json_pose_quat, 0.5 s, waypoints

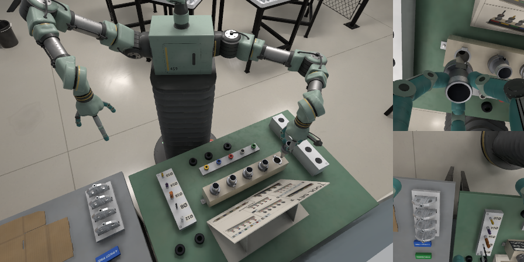R 397 -335 318, 0 0 -100, 0 100 0, 142, tips 0 -82 147, 71 41 147, -71 41 147. L 451 456 214, 0 1 -100, 92 -40 0, 25, tips 0 21 146, 17 -11 146, -17 -10 146. Base. Camera 980 32 1044, -59 2 -80, 3 100 1
{"right": {"position": [0.397, -0.335, 0.318], "rotation": [0.001, 0.000, -1.000, -0.001], "gripper": 0.142, "thumb": [0.000, -0.082, 0.147], "index": [0.071, 0.041, 0.147], "middle": [-0.071, 0.041, 0.147]}, "left": {"position": [0.451, 0.456, 0.214], "rotation": [0.002, -0.837, -0.547, -0.003], "gripper": 0.025, "thumb": [0.000, 0.021, 0.146], "index": [0.017, -0.011, 0.146], "middle": [-0.017, -0.010, 0.146]}, "base": [0.000, 0.000, 0.000]}

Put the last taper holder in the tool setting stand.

{"left": {"position": [0.451, 0.444, 0.186], "rotation": [0.001, -0.827, -0.562, -0.001], "gripper": 0.010, "thumb": [0.000, 0.001, 0.136], "index": [-0.008, 0.005, 0.130], "middle": [0.006, 0.004, 0.131]}}
